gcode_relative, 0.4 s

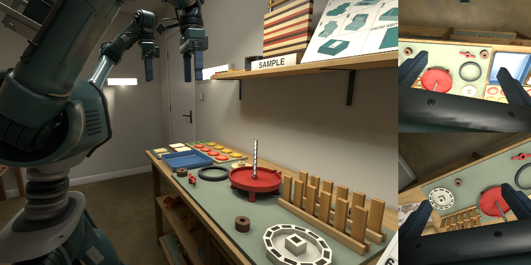R 411 -67 497, 0 0 -100, 0 100 0, 110. L 302 181 510, 0 0 -100, 0 100 0, 110. Base. Camera 245 -681 461, 28 94 -20, 96 -29 -2

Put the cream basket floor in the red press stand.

M100 (base) 57.1 -21.8 13.3
